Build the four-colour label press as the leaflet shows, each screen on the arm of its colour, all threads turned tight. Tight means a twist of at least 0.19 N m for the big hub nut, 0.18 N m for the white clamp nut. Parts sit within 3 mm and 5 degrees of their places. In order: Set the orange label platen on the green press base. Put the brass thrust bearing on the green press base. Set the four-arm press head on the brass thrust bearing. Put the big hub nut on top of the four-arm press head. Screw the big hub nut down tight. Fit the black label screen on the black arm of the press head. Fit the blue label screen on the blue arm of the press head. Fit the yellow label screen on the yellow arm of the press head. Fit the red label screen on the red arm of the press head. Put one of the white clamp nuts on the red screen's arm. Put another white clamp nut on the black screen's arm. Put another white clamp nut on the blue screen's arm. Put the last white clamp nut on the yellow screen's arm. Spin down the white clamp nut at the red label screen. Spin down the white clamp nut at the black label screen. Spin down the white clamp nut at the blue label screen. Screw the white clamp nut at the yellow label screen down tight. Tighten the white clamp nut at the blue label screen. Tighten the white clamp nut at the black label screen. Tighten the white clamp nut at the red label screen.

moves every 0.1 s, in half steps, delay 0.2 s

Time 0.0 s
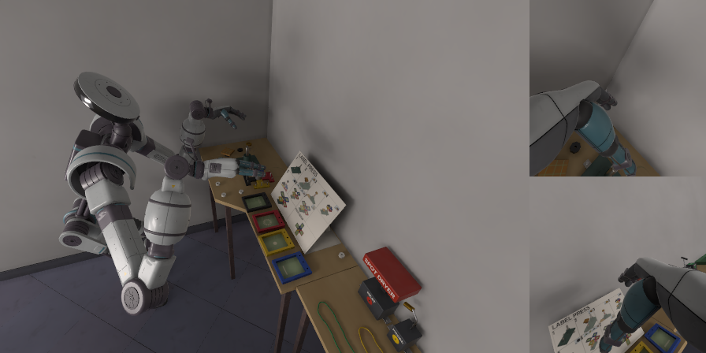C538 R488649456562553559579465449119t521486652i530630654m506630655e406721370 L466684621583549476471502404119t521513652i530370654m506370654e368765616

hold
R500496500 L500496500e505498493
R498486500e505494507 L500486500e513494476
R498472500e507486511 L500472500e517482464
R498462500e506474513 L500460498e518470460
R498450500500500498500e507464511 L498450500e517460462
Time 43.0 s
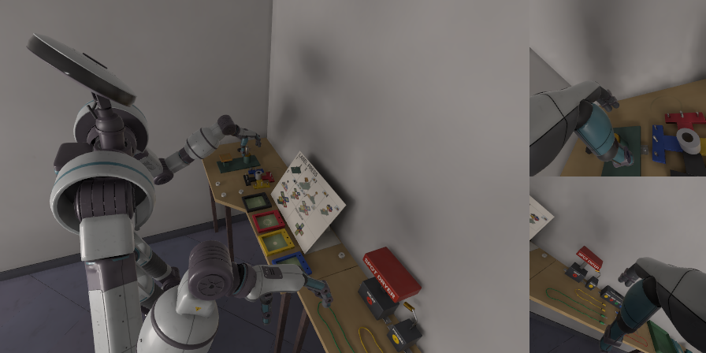C538 R523655329535593486592469525119t521486652i530630654m506630655e426704294 L488716590516598512433520429094t522497653i533384654m509381654e365726538

L545528404494492500500t500489500i500510500m500511500
L537536426494494500500t500495500i500510500m500511500
L524538449497496500500t500497500i500505500m500510500
L508526475t500498500i500505500m500505500
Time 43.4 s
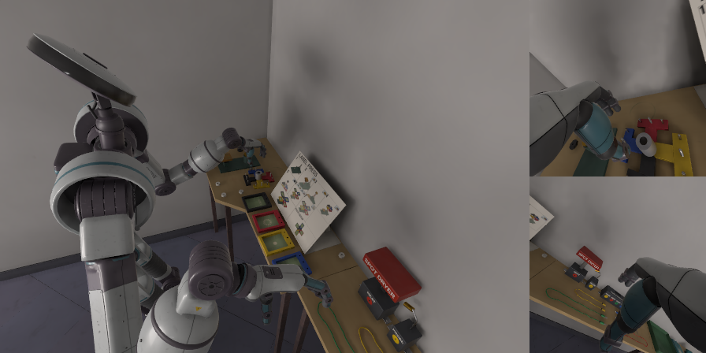C538 R524655329535593486592469525119t521486652i530630654m506630655e426704294 L497721571517598511437520425069t521485653i534397654m509396654e373732526

L502510491t500497500i500504500m500504500
Lt500501500i500501500m501500500
Lt500495500i500503500m500504500
Lt500499500i500501500m500501500
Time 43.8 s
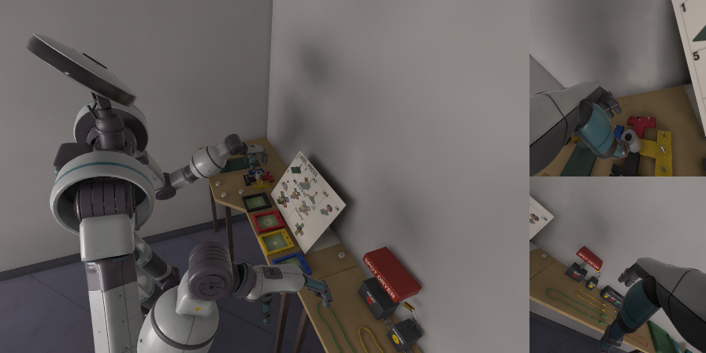C538 R523655329535593486592469525119t521486652i530630654m506630655e426704294 L498724568517598511438520424061t521484653i534402654m509402654e373733523

Lt500497500i500502500m500501500
Lt500499500i500499500m500499500
Lt500499500
L500504500499500501500t500501500
L503516500494500510500t500501500
L504530498487500518500
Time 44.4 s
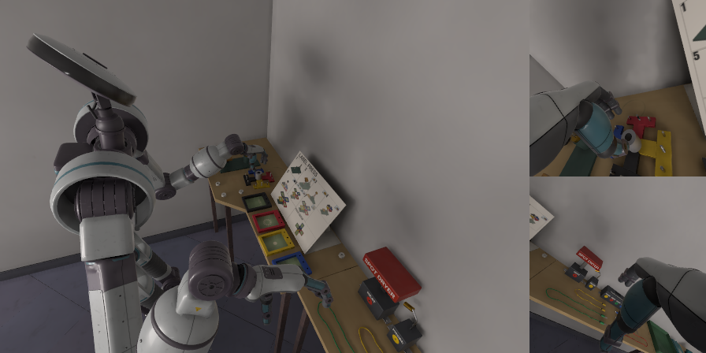C538 R524655329535593486592469525119t521486652i530630654m506630655e426704294 L498724568517598511438520424058t521481653i534403654m509403654e373733523

L507540498486500522500
L504546498486498522500
L504542498491500513500
L501538499496500507500
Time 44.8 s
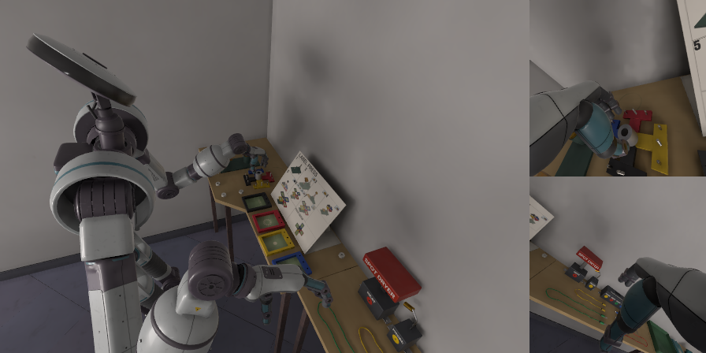C538 R524655329535593486592469525119t521486652i530630654m506630655e426704294 L499731567505600503436505423059t521481653i534402654m509403654e379731524

L499534499
L499524499
L500514500
hold
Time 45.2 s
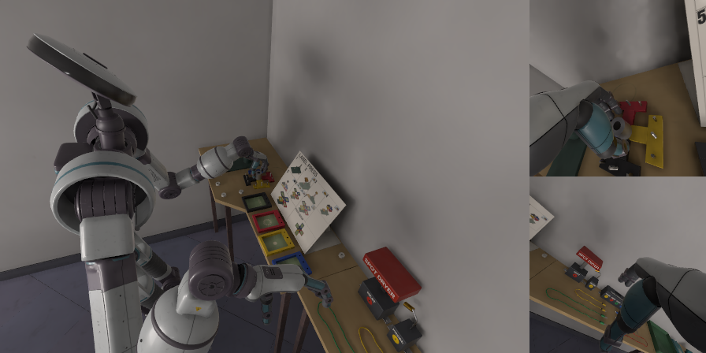C538 R524655329535593486592469525119t521486652i530630654m506630655e426704294 L499739567500600500436500423059t521481653i534402654m509403654e379732523

L500502500
hold
hold
hold
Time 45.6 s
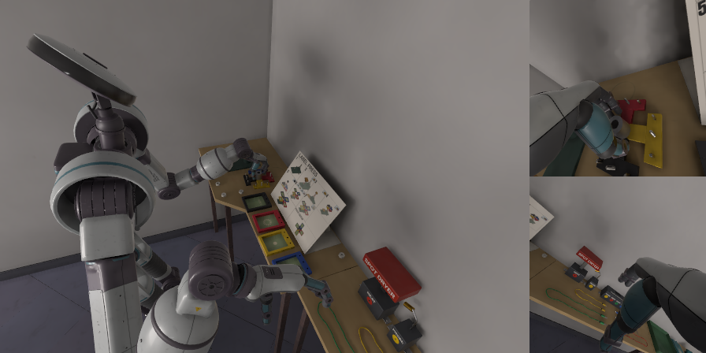C538 R524655329535593486592469525119t521486652i530630654m506630655e426704294 L499740567500600500436500423059t521481653i534402654m509403654e379732523

Lt500496500i500503500m500503500
Lt500495500i500505500m500505500
Lt500495500i500505500m500505500
Lt500496500i500505500m500505500
Lt500496500i500505500m500505500
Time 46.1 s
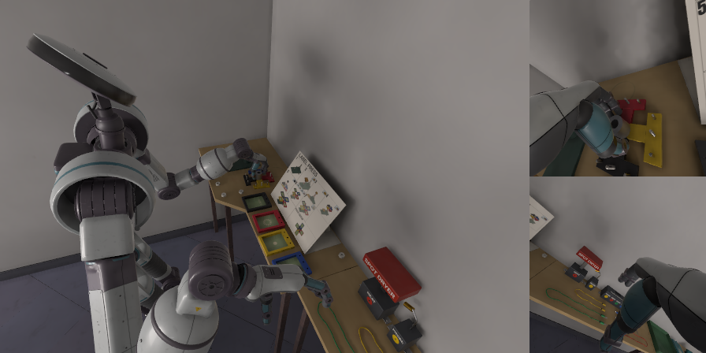C538 R524655329535593486592469525119t521486652i530630654m506630655e426704294 L499740567500600500436500423051t521478653i534406654m509407654e379732523

Lt500496500i500505500m500505500
Lt500496500i500505500m500505500
Lt500496500i500505500m500505500
Lt500496500i500505500m500505500
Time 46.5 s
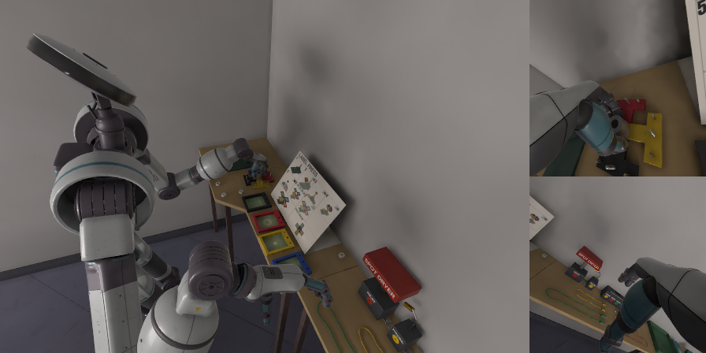C538 R524655329535593486592469525119t521486652i530630654m506630655e426704294 L499740567500600500436500423040t522473653i534412654m509413654e379732523

Lt500496500i500505500m500505500
Lt500496500i500499500m500499500
Lt500495499i499503499m500502499
Lt501484496i499509498m500508497
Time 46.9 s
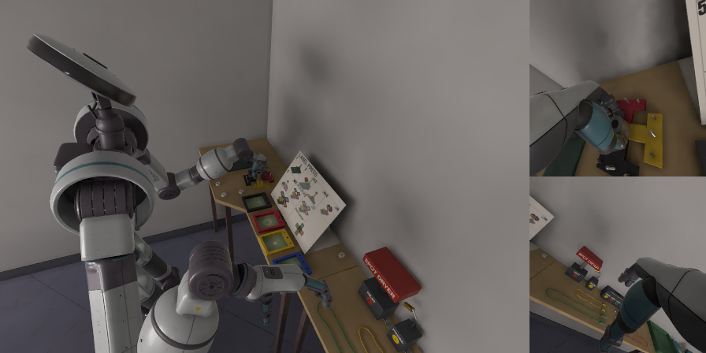C538 R524655329535593486592469525119t521486652i530630654m506630655e426704294 L499740567500600500436500423033t522469653i534416655m509416655e379732523

Lt502474492i498515496m499514495
L500496500t503472491i498516496m499515495
L500490500t503471491i498516496m499515495
L500482500
L500472500i498516495
L500466500
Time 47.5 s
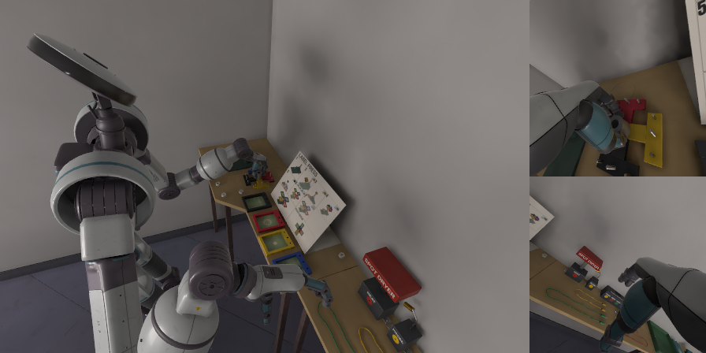C538 R524655329535593486592469525119t521486652i530630654m506630655e426704294 L499739567500600500436500423029t522467653i534418655m509419655e379732523

L500460500
L500466500
L500478500
hold
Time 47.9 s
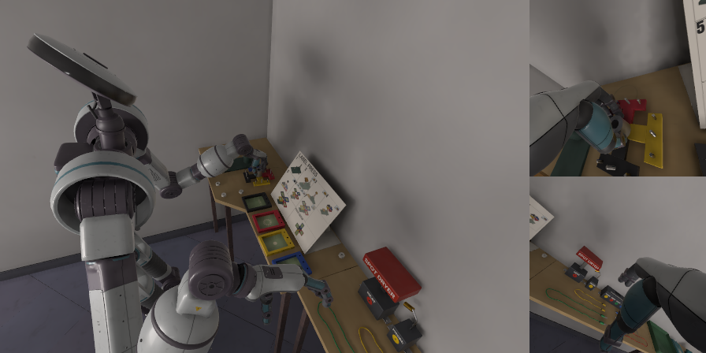C538 R524655329535593486592469525119t521486652i530630654m506630655e426704294 L499732567500600500436500423029t522467653i534418655m508419655e382731525

hold
L500496500
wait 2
L504470504504512496500
L509444508508522491500
L511424515512530487500e484480548
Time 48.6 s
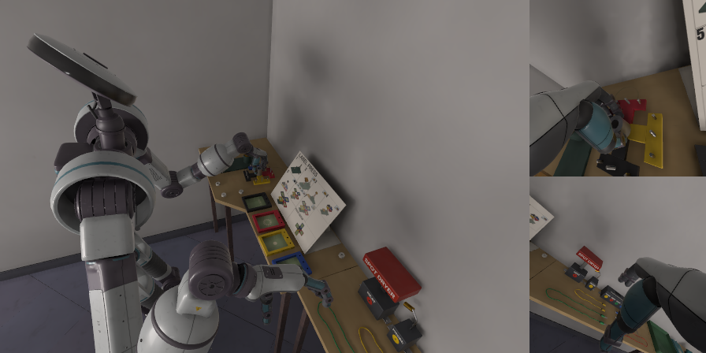C538 R524655329535593486592469525119t521486652i530630654m506630655e426704294 L499732567500600500436500423029t522467653i534418655m508419655e382731526

L508424518513532485500e478478552
L505422521516534485500
L507422522518532486500
L504422525519532488500
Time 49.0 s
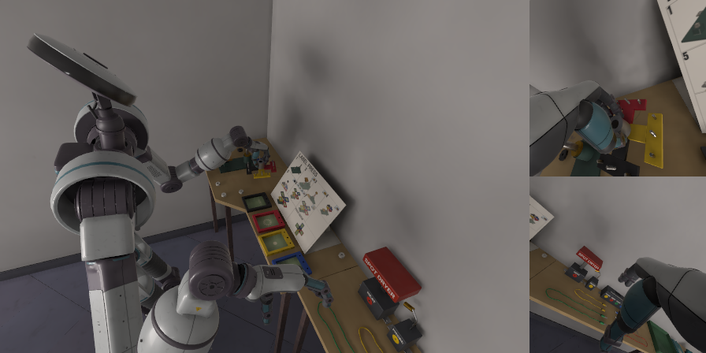C538 R524655329535593486592469525119t521486652i530630654m506630655e426704294 L502716571511599510420515442029t522468653i534418655m508419654e378726536

L503424530518534489500
L501422535516534491500
L500420543517536493500
L494422551515536498500
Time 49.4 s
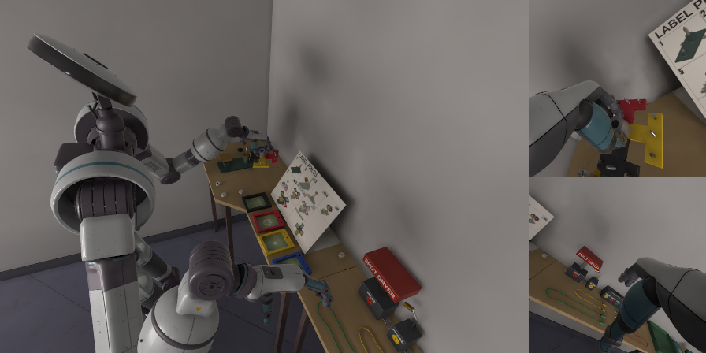C538 R524655329535593486592469525119t521486652i530630654m506630655e426704294 L503703576520596518411526462028t522468653i534418655m508420654e373719547

L491426559513536501500
L486434567509536505500
L479442572506538511500
L471460578504538514500
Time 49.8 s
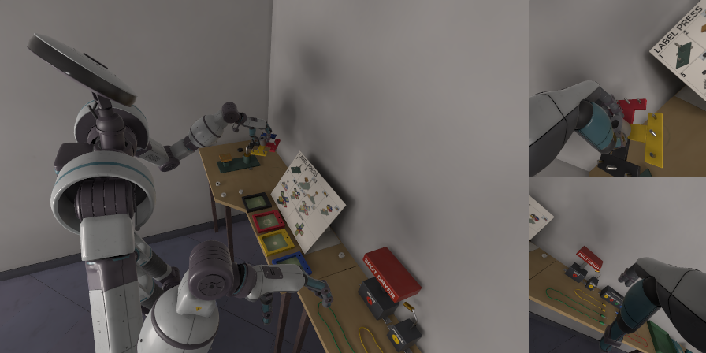C538 R524655329535593486592469525119t521486652i530630654m506630655e426704294 L502688587526594523405529488028t522468653i534418655m508420654e370706563

L462478579499536516500e488436553
L457502572495534517500e490450539
L454520561493534520500
L454538545493532520500
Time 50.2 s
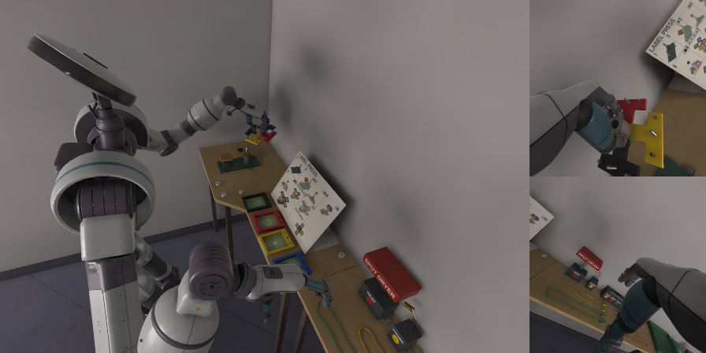C538 R524655329535593486592469525119t521486652i530630654m506630655e426704294 L495682602521596518403519514028t522468653i534418655m508420654e367693574

L458550529491532519500
L461560514490532520500
L465562503488532519500
L471560493491530516500
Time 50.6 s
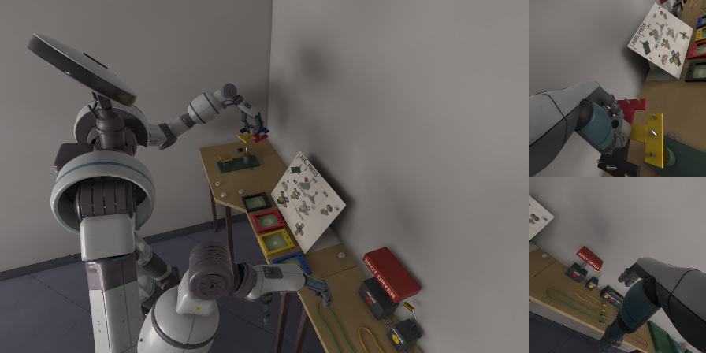C538 R524655329535593486592469525119t521486652i530630654m506630655e426704294 L485693610509599507408506539028t522468653i534418655m508420654e365688578

L477554487492526512500
L487530491496516507500
L493510496
L499496499500502500500
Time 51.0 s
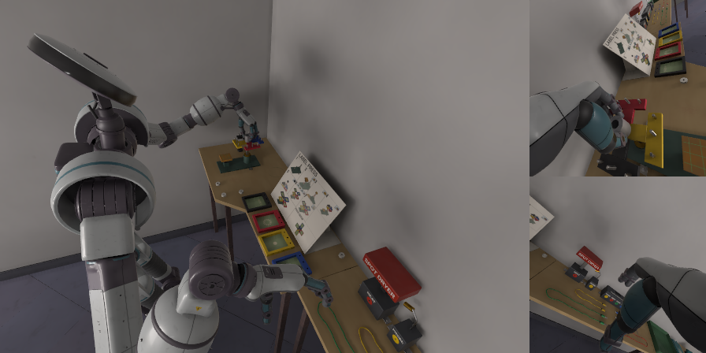C538 R524655329535593486592469525119t521486652i530630654m506630655e426704294 L480704609502600501416501554028t522468653i534418655m508420654e366688578

hold
hold
hold
L500504500
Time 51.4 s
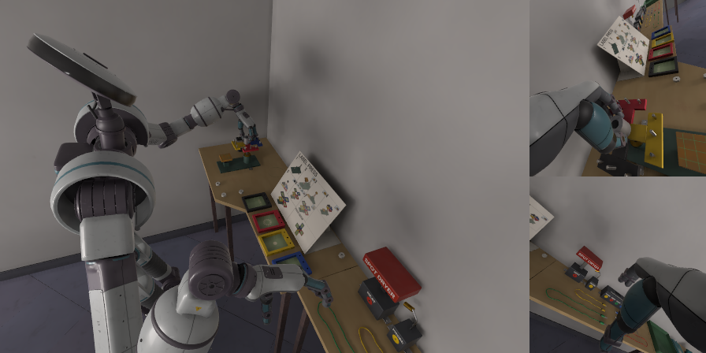C538 R524655329535593486592469525119t521486652i530630654m506630655e426704294 L479705608502600501417501556028t522468653i534418655m508420654e366688578

L500514500
L500520500
L501518501503500500500
L501512499
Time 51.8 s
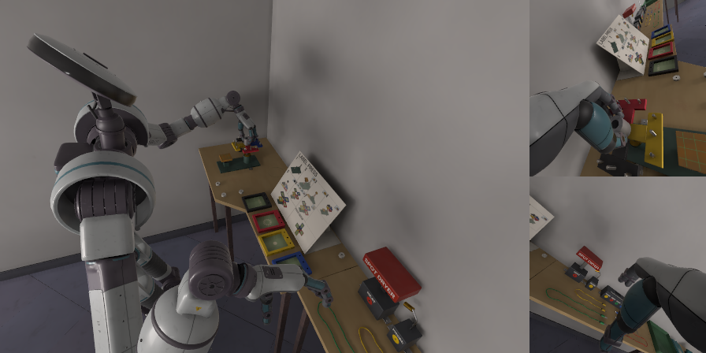C538 R524655329535593486592469525119t521486652i530630654m506630655e426704294 L479708609501600501417501556028t522468653i534418655m508420654e366689577

L500508497
L499504499
hold
hold
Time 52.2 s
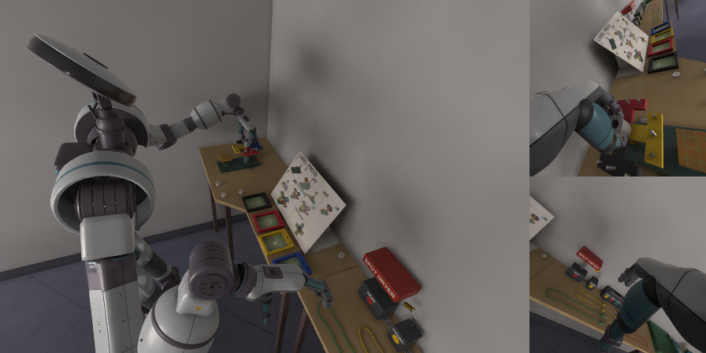C538 R524655329535593486592469525119t521486652i530630654m506630655e426704294 L480711609502600502417500556028t522468653i534418655m508420654e365690576

hold
Lt501470490i497516495
hold
hold
hold
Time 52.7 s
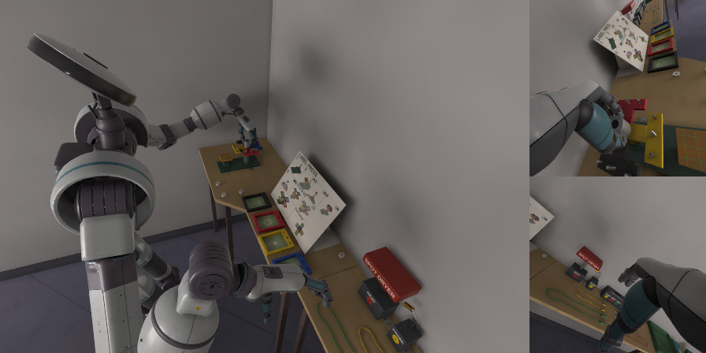C538 R524655329535593486592469525119t521486652i530630654m506630655e426704294 L480711609502600502417500556028t521467653i534418655m508420654e365690576

hold
L499494499
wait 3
L500508500
L500522500
L499532499
L499530499
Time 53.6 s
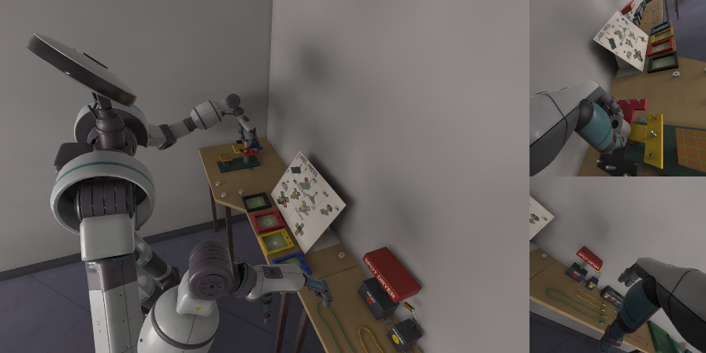C538 R524655329535593486592469525119t521486652i530630654m506630655e426704294 L480712609502600502417500556028t521467653i534418655m508420655e365690576

L499528499
L500526497
L500520497
L499514499
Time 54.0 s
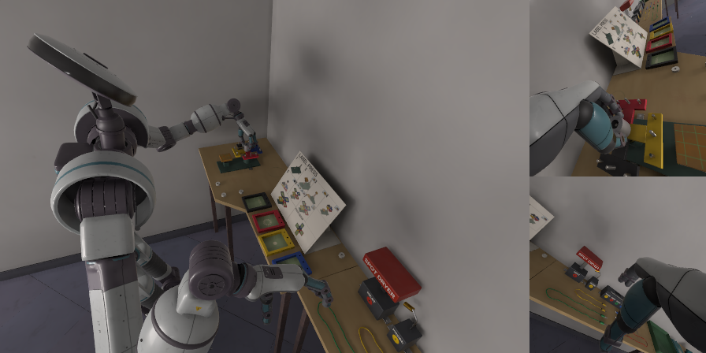C538 R524655329535593486592469525119t521486652i530630654m506630655e426704294 L479719609502600502417500556028t521467653i534418655m508419655e364693574

L500504500
hold
hold
L499496499
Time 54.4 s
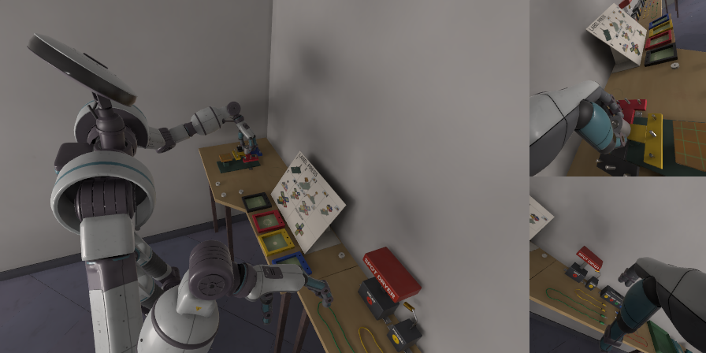C538 R524655329535593486592469525119t521486652i530630654m506630655e426704294 L480723609502600502417500555028t521467653i534418655m508420655e364693574

hold
hold
hold
L500500500t501485496i499508498m500507497
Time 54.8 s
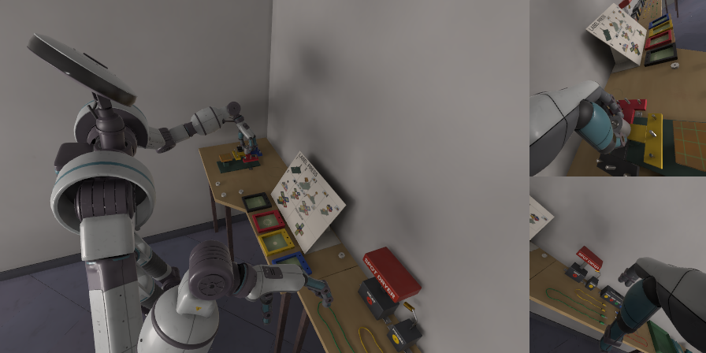C538 R524655329535593486592469525119t521486652i530630654m506630655e426704294 L480723609502600502417500556028t521467653i534418655m508419655e364693574

Lt500501500i500501500m500501500
Li500499500m500499500
hold
L499500499t500499500i500499500m500499500
Lt500500499i500499500m500499500
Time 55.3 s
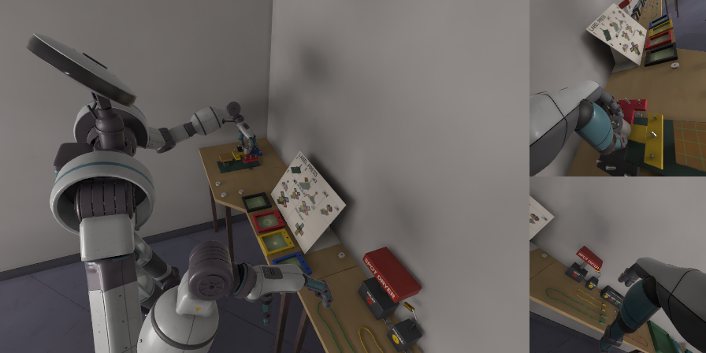C538 R524655329535593486592469525119t521486652i530630654m506630655e426704294 L480723609502600502417500556032t521470653i534416655m508418655e364693574

Lt500504500i500495500m500495500
Lt501508500i499491500m500489500
Lt501506500i500494499
Lt500502500i500498500m501496500
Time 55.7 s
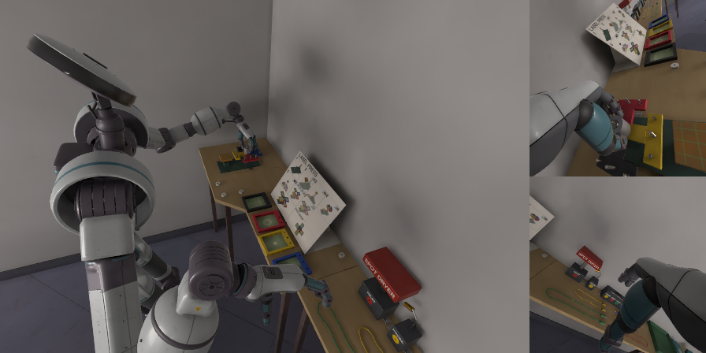C538 R524655329535593486592469525119t521486652i530630654m506630655e426704294 L479723609502600502417500556042t521474653i534411655m508412655e364694574

hold
Lt500499500
L501492501m500501500
L500480500
L500464500
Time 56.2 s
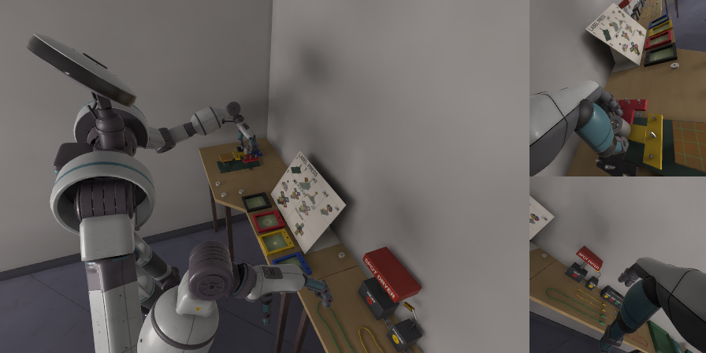C538 R524655329535593486592469525119t521486652i530630654m506630655e426704294 L479722609502600502417500556047t521476653i534409655m509408655e364693574

L500446500
L501448501
L501470501
hold
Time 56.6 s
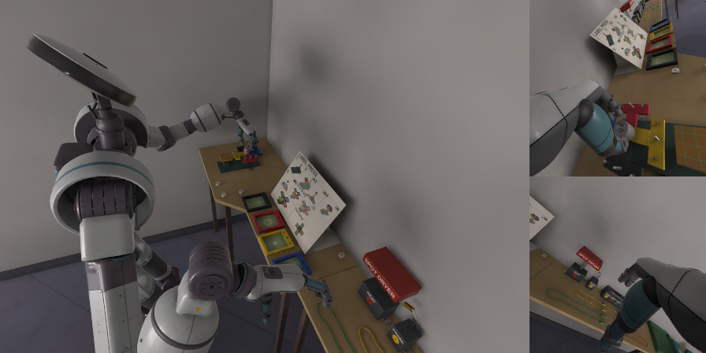C538 R524655329535593486592469525119t521486652i530630654m506630655e426704294 L479713609502600502417500556047t521476653i534409655m509409655e365690576

L500500500
hold
hold
hold
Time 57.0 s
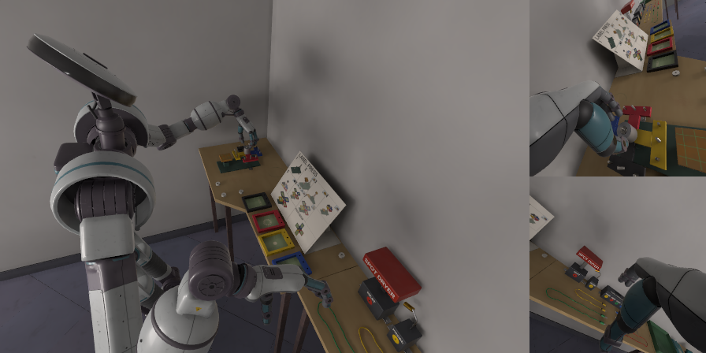C538 R524655329535593486592469525119t521486652i530630654m506630655e426704294 L480712609502600502417500556047t521476653i534409655m509409655e365690576

L488480489505492494500t500501500i500498500m500498500e471510493
L475458480513482488500t500502500e440516489
L461442481519474482500
L453442490519472479500
L448450513517470478500
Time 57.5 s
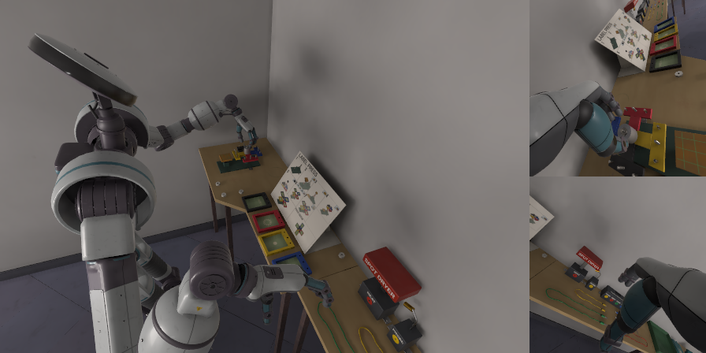C538 R524655329535593486592469525119t521486652i530630654m506630655e426704294 L476705606508599510411502546050t521477653i534407655m509407655e355692574

L450466538516470479500
L454494564512468481500
L462518579505466483500
L472544585498464487500e488542460
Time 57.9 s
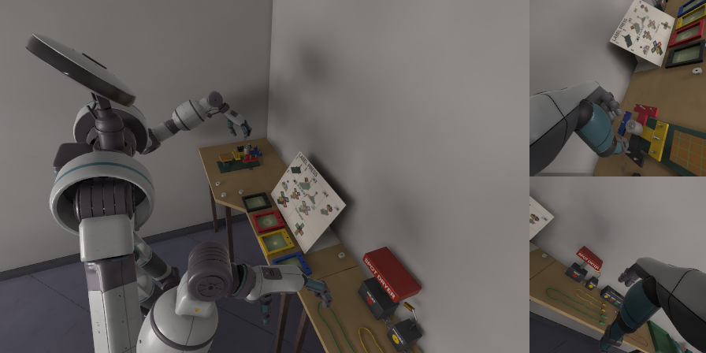C538 R523655329535593486592469525119t521486652i530630654m506630655e426704294 L467698611518596523405510530050t521477653i534407655m509407655e339696569

L485558583494462492500
L497572575487462497500
L507580568484464499500
L515584559485464502500
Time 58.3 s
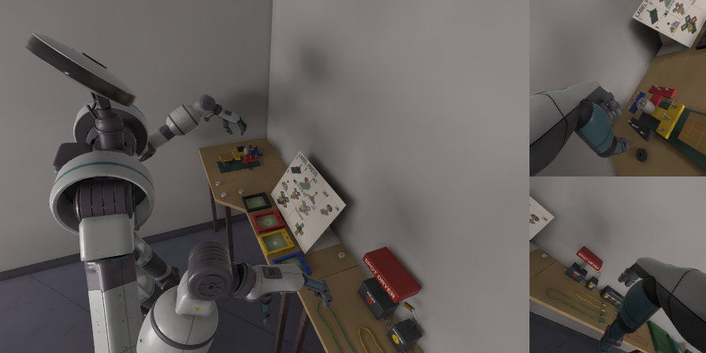C538 R523655329535593486592469525119t521486652i530630654m506630655e426704294 L462706628520595525402519504050t521477653i534407655m509407655e339704562

L518588549486464504500
L519580539490466502500
L517568526494472500500
L512540513497484500500
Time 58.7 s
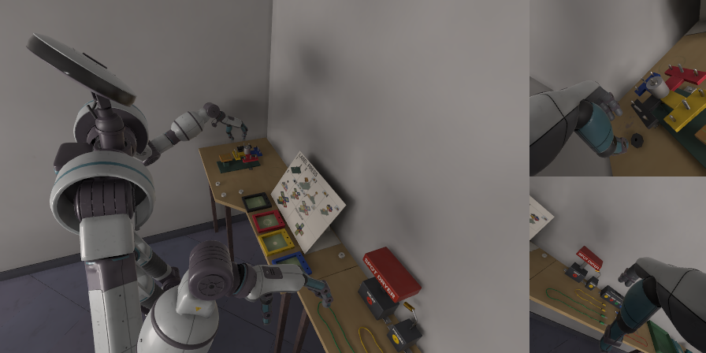C538 R524655329535593486592469525119t521486652i530630654m506630655e426704294 L464723639513598518404517477050t521477653i534407655m509407655e347708559

L507518504500494500500
hold
L501502499
hold
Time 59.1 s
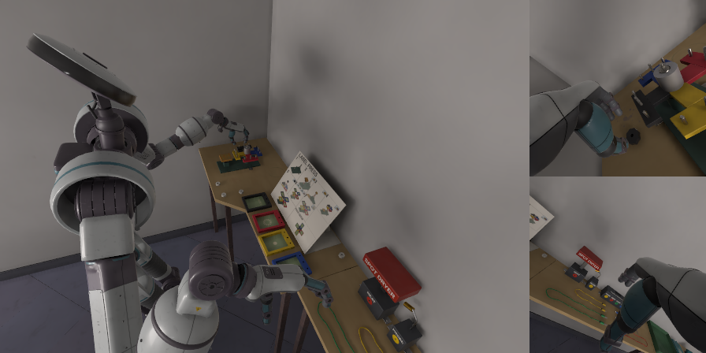C538 R524655329535593486592469525119t521486652i530630654m506630655e426704294 L465730642512598517407517467050t521477653i534407655m509407655e349710558

hold
hold
hold
hold
L501502501
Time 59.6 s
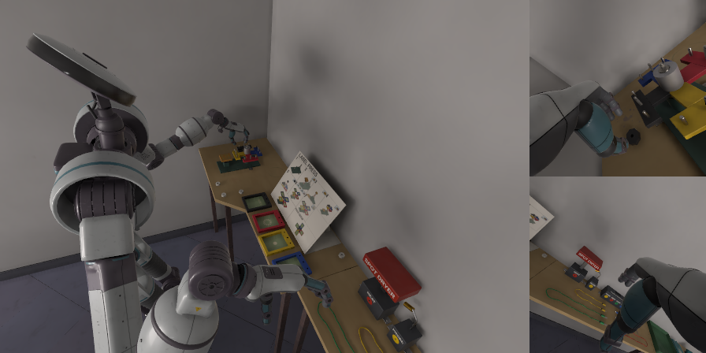C538 R524655329535593486592469525119t521486652i530630654m506630655e426704294 L465730642512598517407517467050t521477653i534407655m509407655e349710558

hold
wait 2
L501522501486498509500e523494510
L502546504474498517500
L503558505474498517500
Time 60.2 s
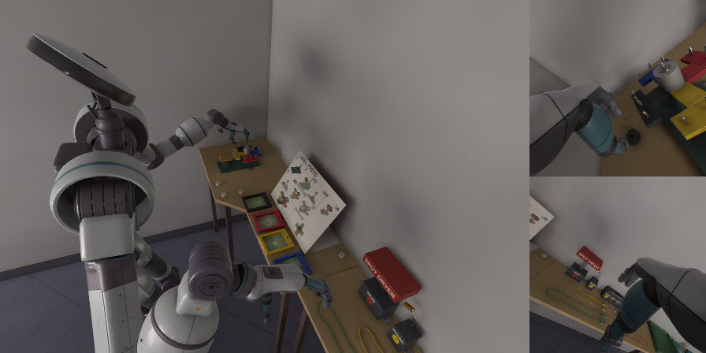C538 R523655329535593486592469525119t521486652i530630654m506630655e426704294 L465732642510598515407514466050t521477653i534407655m509407655e351710558

L502556504482500514500
L500546500491500508500
L497530500
L499516499
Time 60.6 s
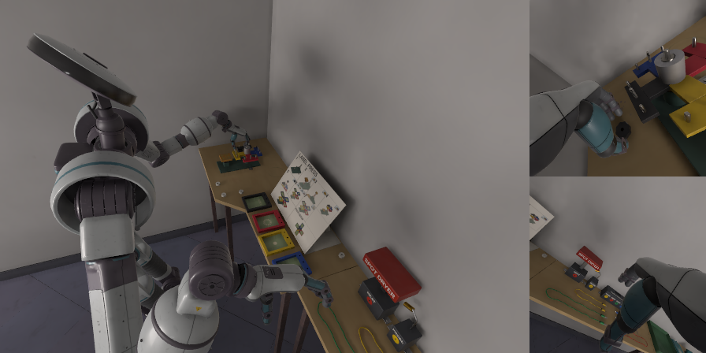C538 R524655329535593486592469525119t521486652i530630654m506630655e426704294 L466742642500600501406500465050t521477653i534407655m509407655e357708561

L500506500500500500500
hold
hold
hold
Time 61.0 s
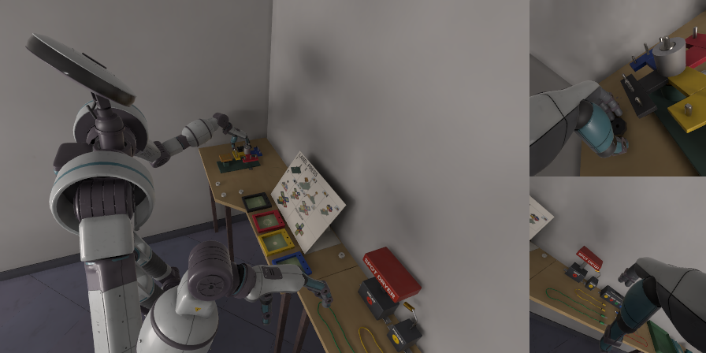C538 R523655329535593486592469525119t521486652i530630654m506630655e426704294 L465745642500600500406500465050t521477653i534407655m509407655e357708561

hold
Lt500498500i500502500m500502500
L501502501t500495500i500505500m500505500
Lt500495500m500505500
L500502500t500496500i500506500m500505500
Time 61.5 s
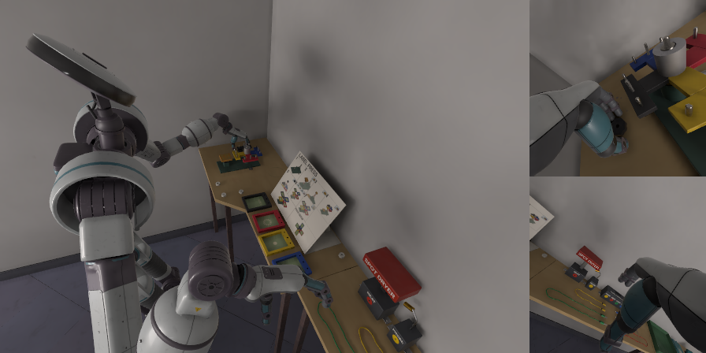C538 R524655329535593486592469525119t521486652i530630654m506630655e426704294 L466745642500600500406500465046t521475653i534408655m509409655e357708561

Lt500496500i500506500m500505500
Li500506500m500505500
Lt500497500i500507500m500505500
Lt500496500i500507500m500502500
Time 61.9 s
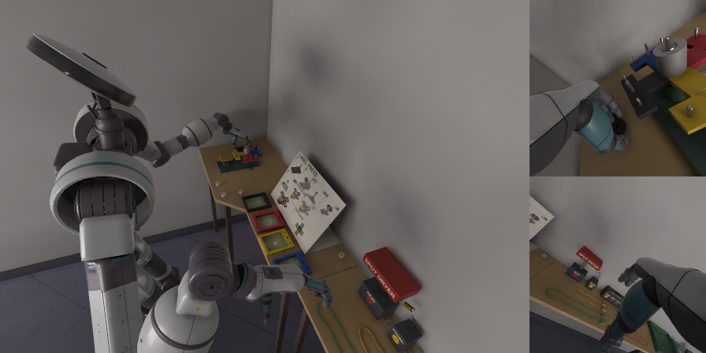C538 R524655329535593486592469525119t521486652i530630654m506630655e426704294 L466745642500600500406500465035t522471653i534414655m509416655e357708561

L500496500t500501500i500507499m500500499
L500490500t500495499i499504499m500503499
L499480501t501484496i499507497m500508497
L500472500t502475494i498510497m499511497
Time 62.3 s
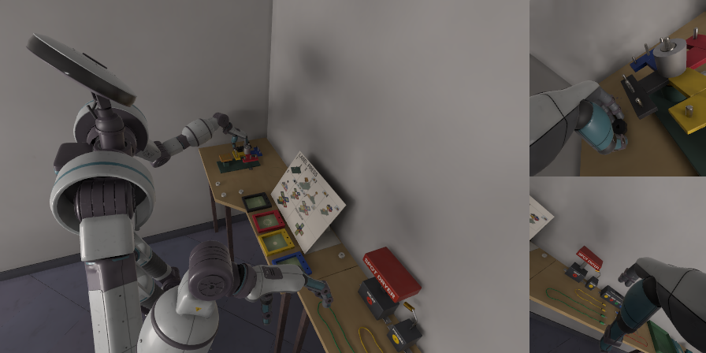C538 R524655329535593486592469525119t521486652i530630654m506630655e426704294 L466744642500600500406500465033t521472653i534419655m509417654e357708561

L500468500
L500470500i498511497
L501480501m500511496
L500492500t502481495i499511497m500509496
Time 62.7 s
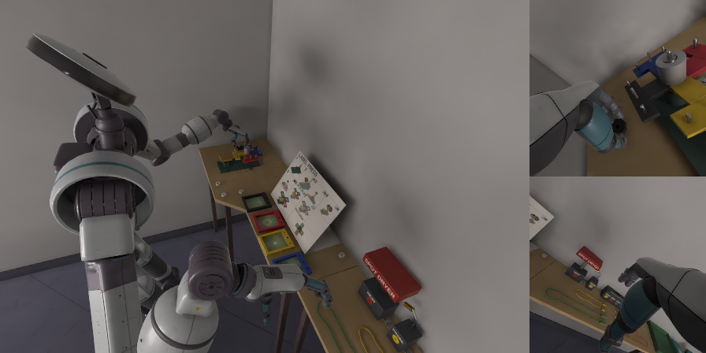C538 R524655329535593486592469525119t521486652i530630654m506630655e426704294 L465738642500600500406500465030t521469653i533418655m508419654e357706563

Lt502483496i499510497m500509497
hold
Lm500508497
hold
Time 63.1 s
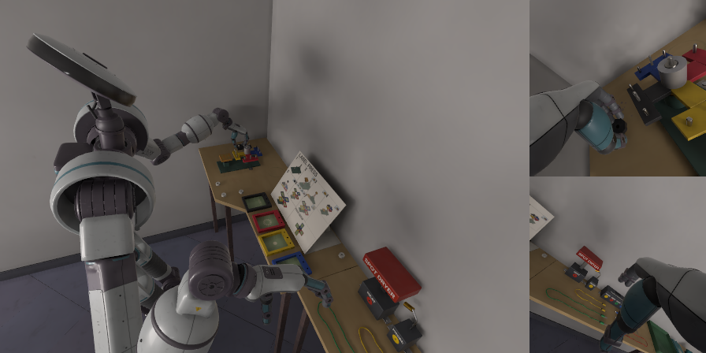C538 R524655329535593486592469525119t521486652i530630654m506630655e426704294 L466737642500600500406500465030t522469653i534418655m509419654e357706563

hold
L506482505504488496500
L513462512511476491500
L516452512515470486500t501481495m500509497
L517452507516468485500t502478494i499511497m499510496
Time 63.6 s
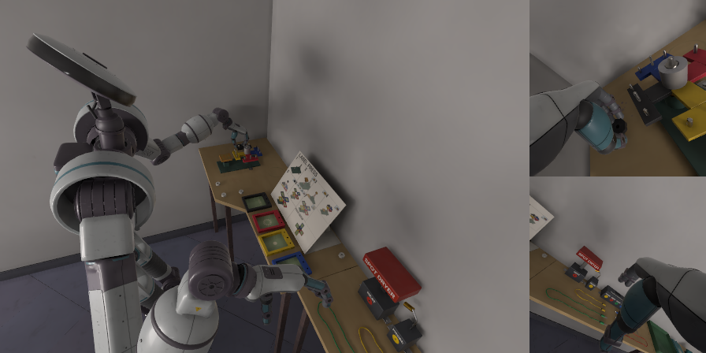C538 R524655329535593486592469525119t521486652i530630654m506630655e426704294 L467734644503600503410504457030t522469653i534419655m509419654e357707562

L519454503517468483500t502476493i498513496m499511495
L521452500516468482500t502474492m499512495e516536461
L524456494514470481500t502475493e526540456
L525454487513468482500
